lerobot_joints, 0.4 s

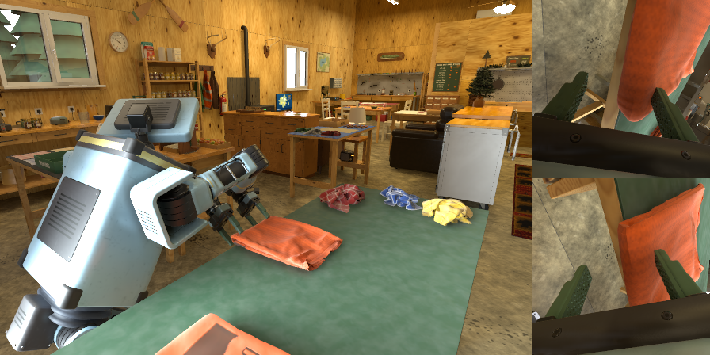R joints 136 3 -129 82 93 -104 71, 533 -185 810, 1 -79 -61, 0 -61 79, 75. L joints 111 10 -99 111 57 -34 113, 364 -190 811, 0 -79 -61, 0 -61 79, 75. Torso joints 316. Base. Camera -413 -960 1374, 75 59 -29, 62 -79 -2
{"right_j1.pos": 135.9, "right_j2.pos": 3.2, "right_j3.pos": -129.5, "right_j4.pos": 82.5, "right_j5.pos": 93.0, "right_j6.pos": -104.2, "right_j7.pos": 71.0, "right_grip.pos": 68, "left_j1.pos": 111.3, "left_j2.pos": 9.6, "left_j3.pos": -98.8, "left_j4.pos": 110.9, "left_j5.pos": 57.2, "left_j6.pos": -34.2, "left_j7.pos": 113.5, "left_grip.pos": 68, "t1.pos": 316.1, "forward.pos": 0.0, "left.pos": 0.0, "turn_left.pos": 0.0}

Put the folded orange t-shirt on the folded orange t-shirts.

{"right_j1.pos": 136.5, "right_j2.pos": 6.8, "right_j3.pos": -130.5, "right_j4.pos": 85.4, "right_j5.pos": 91.3, "right_j6.pos": -103.0, "right_j7.pos": 70.8, "right_grip.pos": 68, "left_j1.pos": 111.2, "left_j2.pos": 5.1, "left_j3.pos": -98.9, "left_j4.pos": 106.7, "left_j5.pos": 57.1, "left_j6.pos": -34.1, "left_j7.pos": 114.1, "left_grip.pos": 68, "t1.pos": 316.2, "forward.pos": 0.2, "left.pos": 0.2, "turn_left.pos": 0.0}
